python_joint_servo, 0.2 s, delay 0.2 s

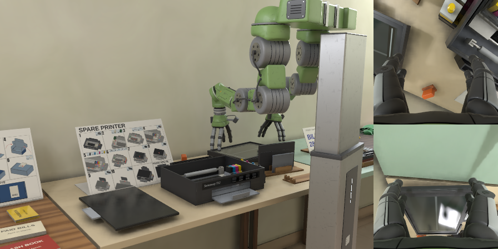R joints 50 34 37 13 152 108 -75, 452 -596 95, 3 14 -99, -98 18 0, 126, tips 19 -74 147, 18 74 147, -18 74 147, -18 -74 146. L joints -33 -8 80 25 44 -117 -6, 458 -78 142, -2 -9 -100, -20 98 -8, 126, tips 19 74 147, 18 -74 146, -18 -74 147, -18 74 147. Torso joints 769. Base. Camera -584 1513 567, 61 -77 -17, -78 -62 0
right.servo_j([0.873, 0.594, 0.637, 0.232, 2.652, 1.888, -1.302])
right.gripper.move(0.126)
right.move_thumb(0.019, -0.074, 0.147)
right.move_index(0.018, 0.074, 0.147)
right.move_middle(-0.018, 0.074, 0.147)
right.move_ring(-0.018, -0.074, 0.146)
left.servo_j([-0.583, -0.135, 1.393, 0.436, 0.770, -2.037, -0.099])
left.gripper.move(0.126)
left.move_thumb(0.019, 0.074, 0.147)
left.move_index(0.018, -0.074, 0.146)
left.move_middle(-0.018, -0.074, 0.147)
left.move_ring(-0.018, 0.074, 0.147)
torso.move(0.769)
base.move(0.000, 0.000, 0.000)

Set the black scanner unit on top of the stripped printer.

right.servo_j([0.873, 0.588, 0.621, 0.269, 2.642, 1.906, -1.308])
right.move_middle(-0.018, 0.073, 0.147)
right.move_ring(-0.018, -0.074, 0.147)
left.servo_j([-0.602, 0.026, 1.310, 0.320, 0.738, -1.965, 0.197])
left.move_index(0.018, -0.073, 0.146)
left.move_middle(-0.018, -0.073, 0.146)
left.move_ring(-0.018, 0.073, 0.146)
